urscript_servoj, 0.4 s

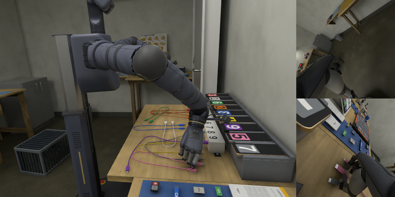R joints 87 59 -124 98 -103 89 -28, 399 -424 2, -15 13 -98, -38 -92 -6, 8, tips 18 30 106, 18 63 107, 6 44 74, -10 40 66, -22 40 59. L joints 112 63 -130 111 -95 105 -28, 388 414 144, -18 -7 -98, 34 -94 0, 71, tips 15 12 123, 15 -104 124, 6 -43 74, -10 -40 67, -21 -39 60. Torso joints 704. Base. Camera 207 -1006 432, 7 96 -28, 99 -9 -5
servoj([1.5266, 1.0236, -2.1691, 1.7026, -1.8035, 1.5480, -0.4899]) # right
rq_move(233) # right
set_thumb([0.018, 0.030, 0.106]) # right
set_index([0.018, 0.063, 0.107]) # right
set_middle([0.006, 0.044, 0.074]) # right
set_ring([-0.010, 0.040, 0.066]) # right
set_little([-0.022, 0.040, 0.059]) # right
servoj([1.9582, 1.0948, -2.2674, 1.9456, -1.6513, 1.8409, -0.4942]) # left
rq_move(67) # left
set_thumb([0.015, 0.012, 0.123]) # left
set_index([0.015, -0.104, 0.124]) # left
set_middle([0.006, -0.043, 0.074]) # left
set_ring([-0.010, -0.040, 0.067]) # left
set_little([-0.021, -0.039, 0.060]) # left
set_torso([0.704])
set_base([0.000, 0.000, 0.0000])

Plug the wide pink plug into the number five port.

servoj([1.5219, 1.0234, -2.1692, 1.6978, -1.8022, 1.5386, -0.4949]) # right
rq_move(253) # right
set_thumb([0.018, 0.035, 0.106]) # right
set_index([0.019, 0.058, 0.108]) # right
set_little([-0.021, 0.040, 0.059]) # right
servoj([1.9575, 1.0905, -2.2663, 1.9426, -1.6484, 1.8419, -0.4942]) # left
rq_move(65) # left
set_index([0.016, -0.106, 0.124]) # left
set_ring([-0.010, -0.039, 0.067]) # left
set_little([-0.021, -0.039, 0.059]) # left
set_base([0.000, 0.000, 0.0005])
